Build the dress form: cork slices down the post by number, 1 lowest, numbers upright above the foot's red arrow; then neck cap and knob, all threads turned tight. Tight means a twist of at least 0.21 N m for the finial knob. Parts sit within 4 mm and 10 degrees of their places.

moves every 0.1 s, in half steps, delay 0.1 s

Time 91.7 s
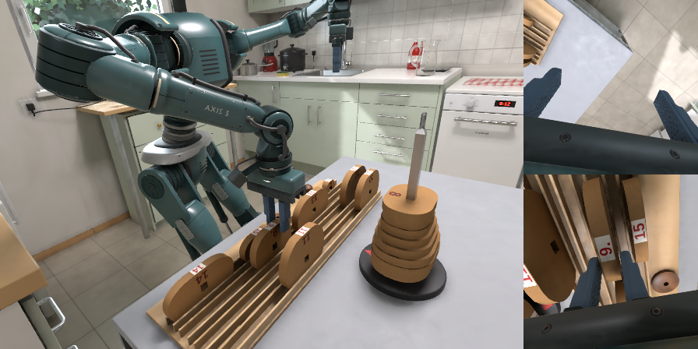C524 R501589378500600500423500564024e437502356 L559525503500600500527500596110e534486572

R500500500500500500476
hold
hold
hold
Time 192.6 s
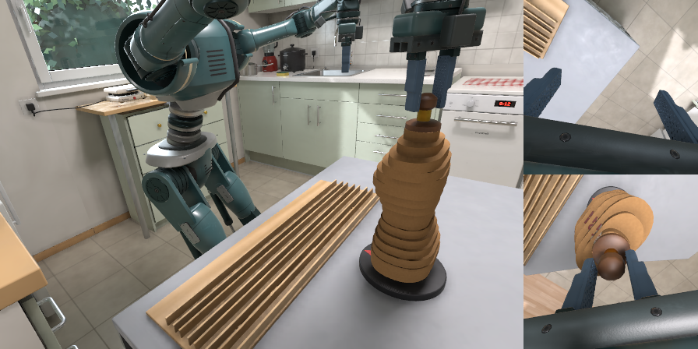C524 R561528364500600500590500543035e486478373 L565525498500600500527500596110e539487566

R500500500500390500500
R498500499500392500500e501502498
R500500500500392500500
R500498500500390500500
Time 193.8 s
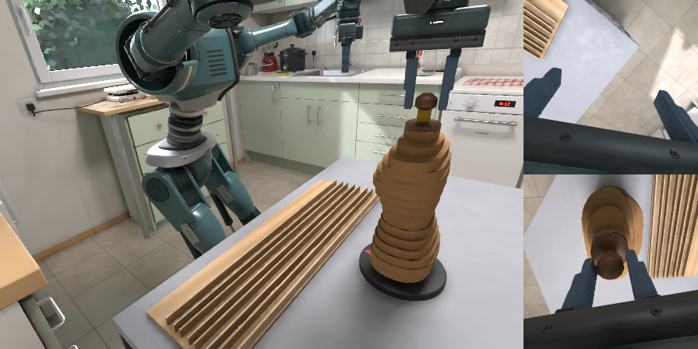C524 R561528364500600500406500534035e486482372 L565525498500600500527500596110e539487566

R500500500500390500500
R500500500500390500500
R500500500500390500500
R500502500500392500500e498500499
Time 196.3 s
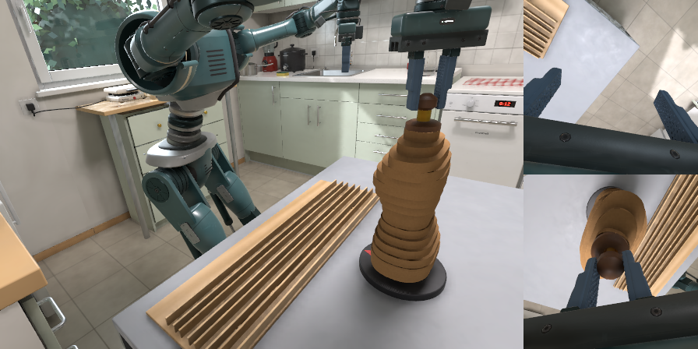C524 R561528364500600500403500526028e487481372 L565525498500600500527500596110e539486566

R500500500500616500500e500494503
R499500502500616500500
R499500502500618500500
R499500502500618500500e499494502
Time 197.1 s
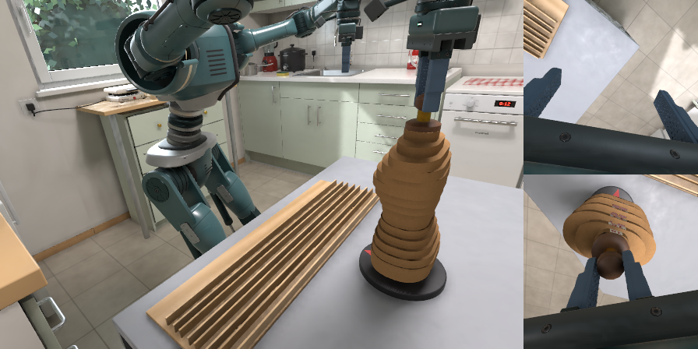C524 R561528364500600500535500594028e486480373 L565525498500600500527500596110e539487566

R499500502500618500500
R499500502500618500500e500492503
R499500502500616500500
R498502503500616500500
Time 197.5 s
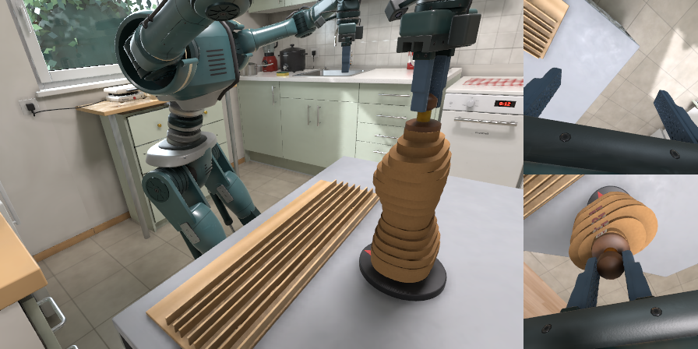C524 R561528364500600500596500527028e486478373 L565525498500600500527500596110e539487566

R498502503500618500500e499492502
R499502502500618500500
R500502503500616500500
R500502503500616500500e500492503
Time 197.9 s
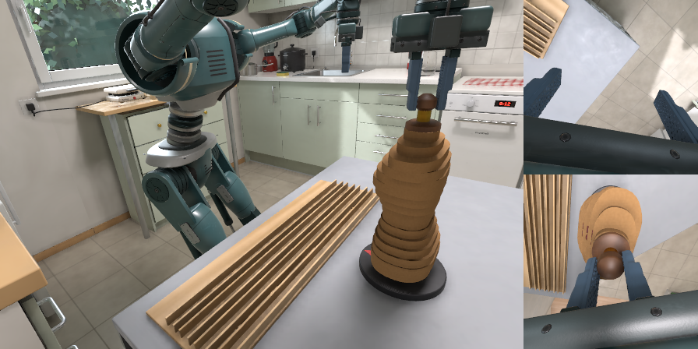C524 R561528364500600500590500455028e486477374 L565525498500600500527500596110e539487566

R500502503500616500500
R500502503500618500500
R500502503500610500510e499492504
R500502503500570500507
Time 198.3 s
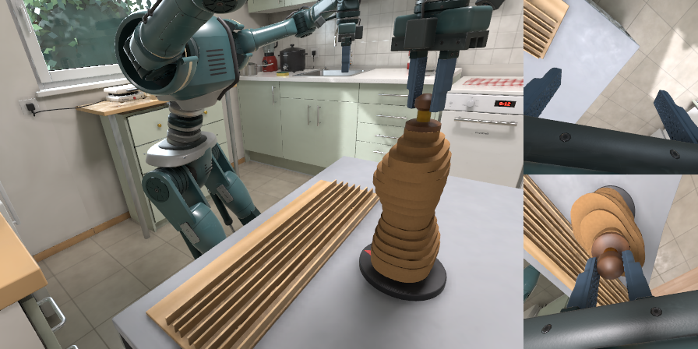C524 R561528364500600500521500402028e486476374 L565525498500600500527500596110e539487566

R500502503500528500500
hold
hold
hold
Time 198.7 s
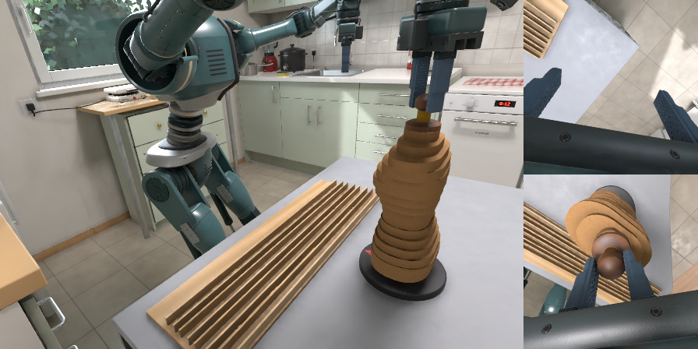C524 R561529364500600500516500401035e486475375 L565525498500600500527500596110e539487566

R500500497500492500500
R500500497500456500500
R500500500500416500500
R500500500500394500500e500504497
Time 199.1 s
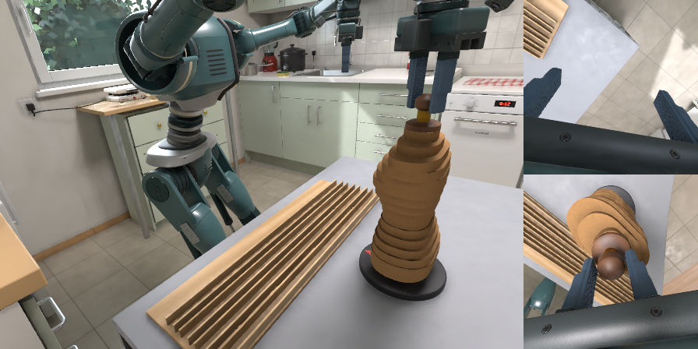C524 R561529364500600500545500411035e486476374 L565525498500600500527500596110e539487566

R500500500500392500500
R500498500500392500500
R500500500502390501500
R500500500502390501500e502504501
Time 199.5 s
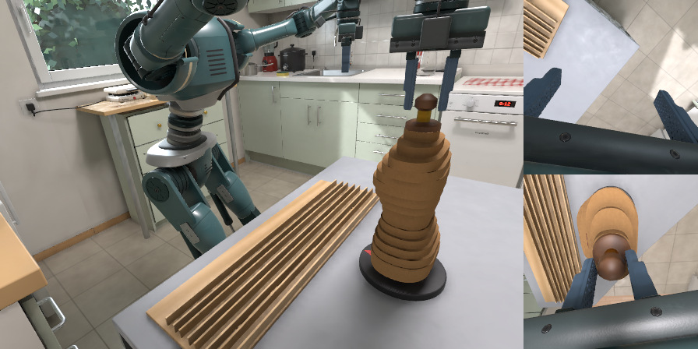C524 R561529364500600500595500468035e486478373 L565525498500600500527500596110e539487566

R500500500500392500500
R500498500500392500500
R500500500500390500500
R500502500500390500500e501502498
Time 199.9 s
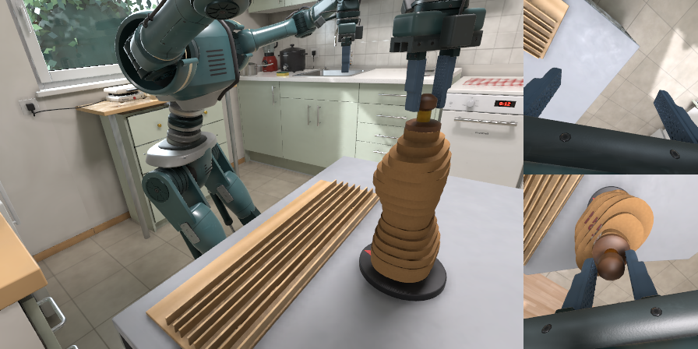C524 R561528364500600500590500544035e486479373 L565525498500600500527500596110e539487566

R500502500500392500500
R500498500500392500500
R500500500500390500500
R500500500500390500500e498502499
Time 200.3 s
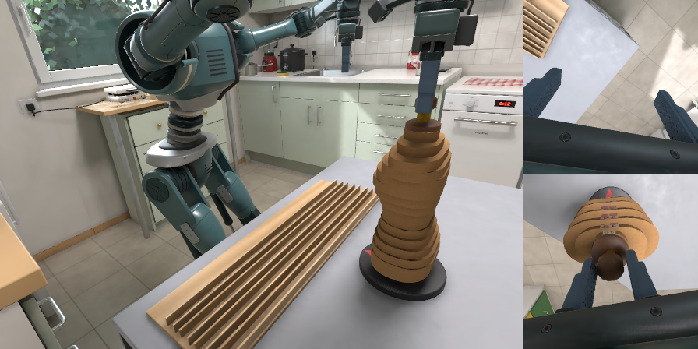C524 R561529364500600500523500597035e486480372 L565525498500600500527500596110e539487566

R500500500500390500500
R500500500500392500500
R500500500500392500500e501504498
R500500500500392500500
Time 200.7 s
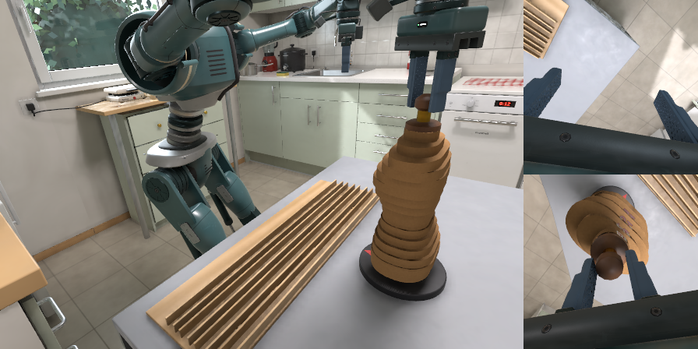C524 R561529364500600500457500590035e486481372 L565525498500600500527500596110e539487566

R500498500500390500500
R500502500499390502500e502502501
R501500498500390500500
R500500500500390500500
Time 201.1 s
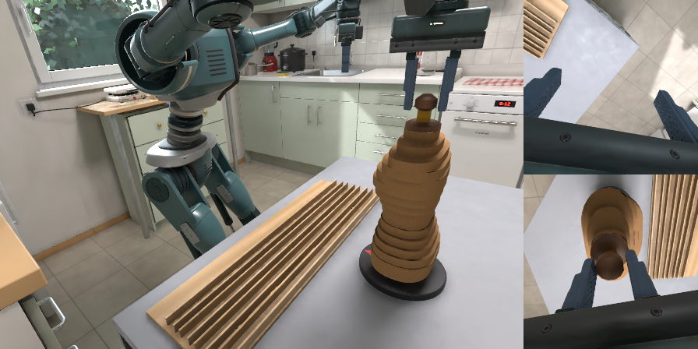C524 R561528364500600500403500524035e487482372 L565525498500600500527500596110e539487566

R498500499500392500500
R500500500500392500500e500500500
R500500500500392500500
R502500501500390500500
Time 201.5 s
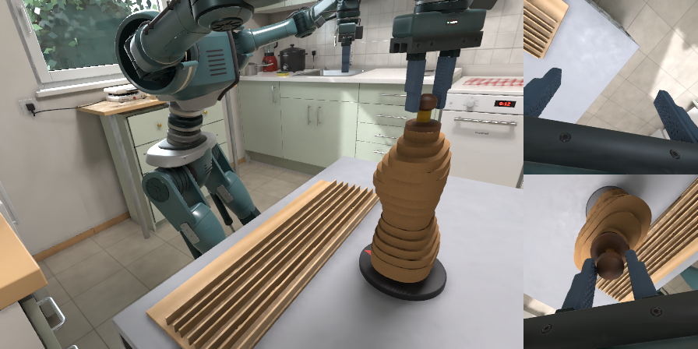C524 R561528364500600500409500458035e486482372 L565525498500600500527500596110e539487566

R500502500500390500500
R500500500500390500500e498500499
R500500500500398500500
R500498500500434500500
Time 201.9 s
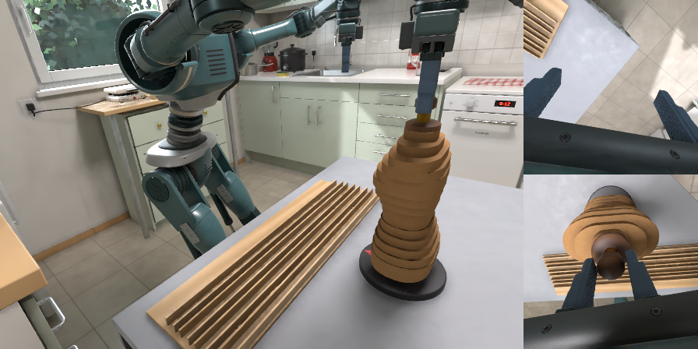C524 R561529364500600500464500407035e487483372 L565525498500600500527500596110e539486566

hold
hold
R500502500500500500484
hold
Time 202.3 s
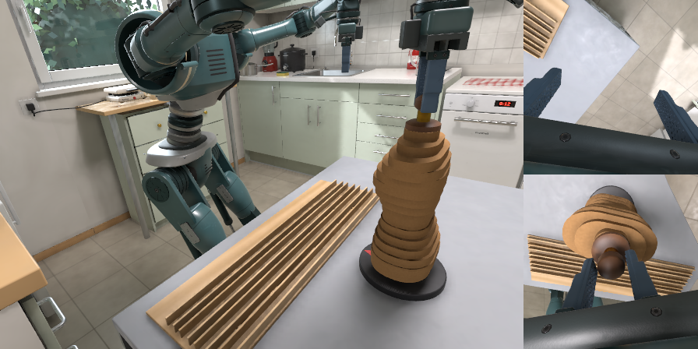C524 R561528364500600500475500403029e487483372 L565525498500600500527500596110e539486566

hold
hold
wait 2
R502500501500546500500
R502500501500594500500e498494503
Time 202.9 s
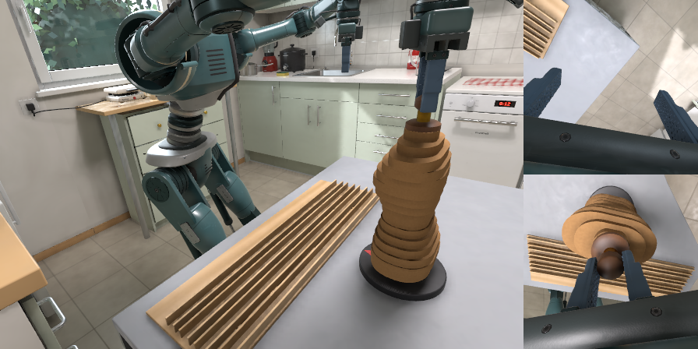C524 R561528364500600500473500404028e487484372 L565525498500600500527500596110e539486566

R502500501500616500500
R502500501500616500500
R500500500500616500500
R500500500500618500500e497492500
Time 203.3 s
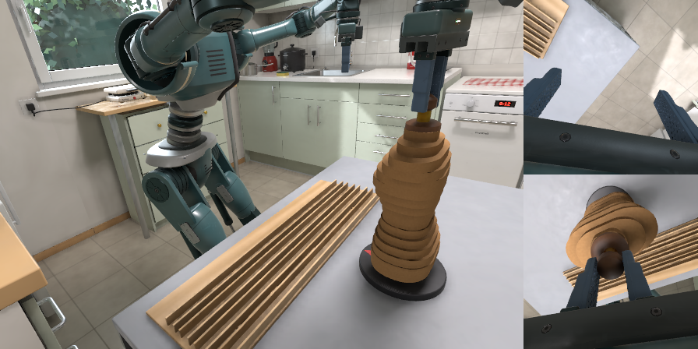C524 R561529364500600500407500463028e487483372 L565525498500600500527500596110e539487566

R500500500500618500500
R500500500500616500500
R500500500500616500500e499494502
R500500500500618500500
